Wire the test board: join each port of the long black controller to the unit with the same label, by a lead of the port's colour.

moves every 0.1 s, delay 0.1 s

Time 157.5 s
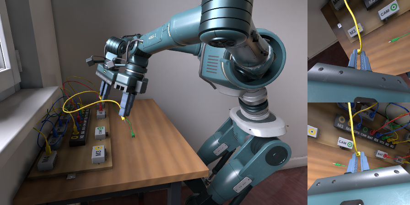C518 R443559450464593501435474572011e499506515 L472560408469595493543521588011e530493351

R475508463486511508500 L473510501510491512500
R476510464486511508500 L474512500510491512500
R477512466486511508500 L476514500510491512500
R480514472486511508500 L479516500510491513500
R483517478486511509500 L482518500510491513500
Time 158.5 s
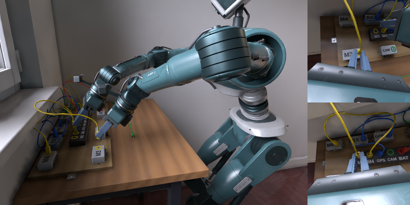C518 R424576427439576479468500595011e504524497 L453579409436577507511500599011e528508348

L499505500
R500500501
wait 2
R500500500
R500501500
R500503499500500501500 L500501501
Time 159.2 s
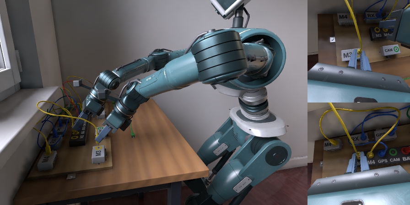C518 R424578427439576479468501595011e504525496 L452580409436577507511500599011e528508349

R500505498501500502500 L500502501
R500505498501500502500 L500503501
R500505499500500501500 L500504500
R500505500 L500505500
R500505501 L500505500
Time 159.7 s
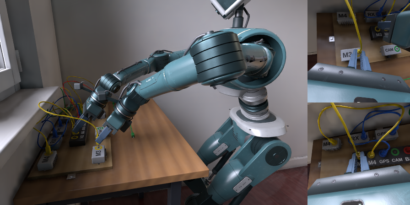C518 R424580426437575479468500595011e504526495 L452582409436577507511500599011e527509349

R500506500 L500506500
R501507500 L501507500
R501508500 L501508500
R501510501 L501509500
R501510501501500498500 L502509499500500498500
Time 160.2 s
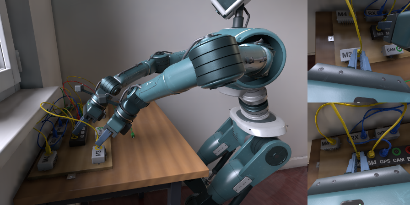C518 R423582426436574478468500595011e505528495 L452584409435576507511500599011e527511349

R501511501 L502511499500500497500
R502513501501500497500 L503513499500500496500
R502514501 L504514498
R502516502502501496500 L504515498499500495500
R503516502502501495500 L505516498
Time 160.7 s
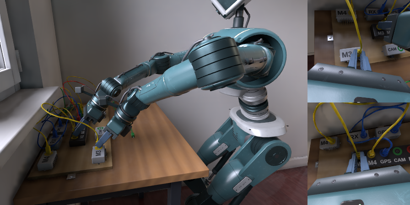C518 R423583426437574479468500595011e506529494 L452585409436576507512500599011e526511349

R503516502 L505518498499499494500
R503518502502500495500 L506521497
R503520502 L507523497499500493500
R498503499500500500500 L498503499500500499500
hold
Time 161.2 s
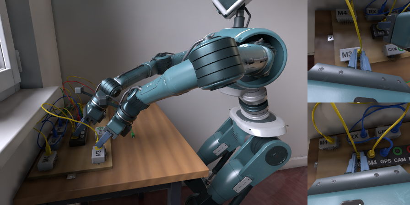C518 R423583426436574479468499595011e506529494 L452585409435576507511500599011e526512349

R498503499500500499500
hold
hold
hold
R498501499 L498500499
R498499499 L498498499
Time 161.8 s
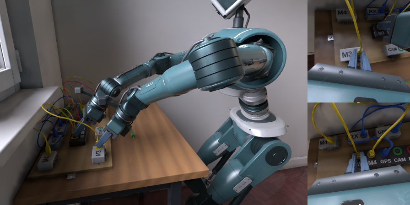C518 R423583426437575479468499595011e506529494 L452585409436577507511500599011e526511349

R498498499
hold
hold
R500500500500500500500
hold
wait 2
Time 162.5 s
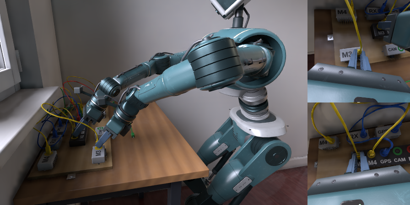C518 R423583426438575480468499595011e506529494 L452585409437577507511500599011e526511349

R500500500500500500512 L498498499500500501512
hold
hold
hold
R502495501500500501500 L503495500
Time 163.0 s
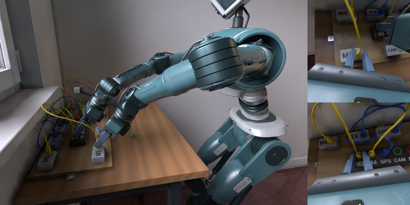C518 R423583426438575480468499595023e506529494 L452584409436577507511500599023e526511349

R509483503499500501500 L511484499
R515474507501498500500 L517475499499501499500
R517473511505494497500 L518474501496505496500
R516477517509491495500 L516478504493508493500
R513482525511490494500 L512482508492509491500
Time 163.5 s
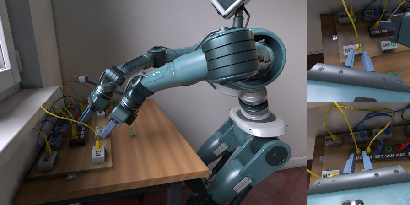C518 R431572431441578480461494592023e500520507 L459573409441580507518505598023e532506346

R511485533511490494500e493482530 L509486513492509491500
R509488539510489493500 L507489516492509491500
R508491542510489493500 L505491516492509491500e484482517
R508493543511490494500 L504492516492509492500
R508493543511490494500e501487532 L505494517492509492500
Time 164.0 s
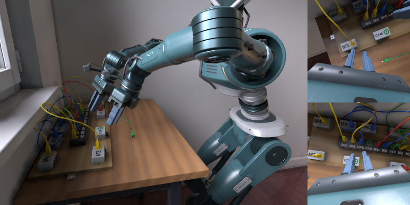C518 R436566452453588487443482580023e498513524 L463567417455589502536516592023e525497353

R506494543511489494500e502487529 L506495518492509492500
R505496544511490494500e503492528 L506497518492509491500
R504498545511490494500e504494527 L505499518492509491500
R504499545510490494500e504494525 L505500519492509492500
R504501544510490494500e505496524 L506500519493509492500
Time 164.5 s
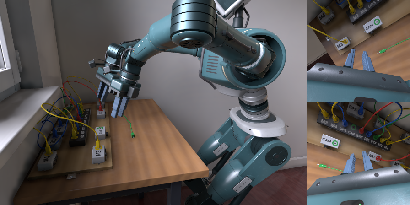C518 R439564476465594497427474563023e500508540 L467566426470595494554522581023e516491365

R503500544511490494500e505497521 L506500519493509492500
R503500544511490494500e506494520 L506500518492509491500
R503501545510490494500 L506501518492509491500
R504501545510490494500 L505501518492509492500
R503501544511490494500 L505503517492509492500
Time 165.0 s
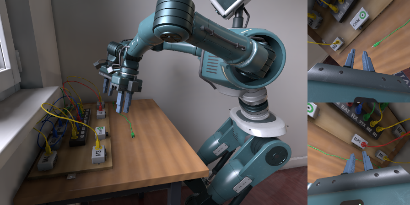C518 R441564500475596510414473543023e503506552 L470566436483597484570523567023e508490379

R502502544511490494500 L505505516492509492500
R500505544511490494500 L505508516492509492500
R497509543511490494500e505498510 L505510515492509492500
R494512541511490495500 L504512514493509492500
R493514540510490495500 L504513513493509491500
